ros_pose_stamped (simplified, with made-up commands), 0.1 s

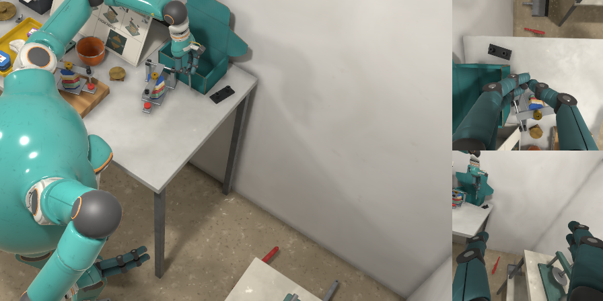R 155 -370 347, 90 42 -9, 40 -76 52, 126, tips 0 -75 146, 12 74 147, -12 74 147. L 499 246 191, 18 -14 -97, -80 -60 -6, 0, tips 0 9 145, 12 -4 146, -12 -11 147. Base. Camera 82 -967 1629, 25 51 -83, 95 -31 10
right_pose: {position: {x: 0.1550, y: -0.3702, z: 0.3469}, orientation: {x: 0.652, y: 0.347, z: 0.673, w: 0.037}}
right_gripper: {position: 0.1261}
right_thumb: {thumb_x: 0.0000, thumb_y: -0.0749, thumb_z: 0.1456}
right_index: {index_x: 0.0115, index_y: 0.0736, index_z: 0.1467}
right_middle: {middle_x: -0.0115, middle_y: 0.0736, middle_z: 0.1467}
left_pose: {position: {x: 0.4994, y: 0.2456, z: 0.1912}, orientation: {x: 0.888, y: -0.446, z: 0.111, w: 0.021}}
left_gripper: {position: 0.0000}
left_thumb: {thumb_x: 0.0000, thumb_y: 0.0085, thumb_z: 0.1447}
left_index: {index_x: 0.0115, index_y: -0.0041, index_z: 0.1460}
left_middle: {middle_x: -0.0115, middle_y: -0.0114, middle_z: 0.1465}
base: {forward: 0.0000, left: 0.0000, turn_left: 0.000}

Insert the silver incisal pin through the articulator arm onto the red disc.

right_pose: {position: {x: 0.1549, y: -0.3702, z: 0.3469}, orientation: {x: 0.652, y: 0.347, z: 0.673, w: 0.037}}
left_pose: {position: {x: 0.4397, y: 0.2468, z: 0.2053}, orientation: {x: 0.861, y: -0.496, z: 0.112, w: 0.030}}
left_thumb: {thumb_x: 0.0000, thumb_y: 0.0019, thumb_z: 0.1420}
left_index: {index_x: 0.0115, index_y: -0.0024, index_z: 0.1455}
left_middle: {middle_x: -0.0115, middle_y: -0.0014, middle_z: 0.1425}
base: {forward: -0.0002, left: 0.0000, turn_left: 0.000}
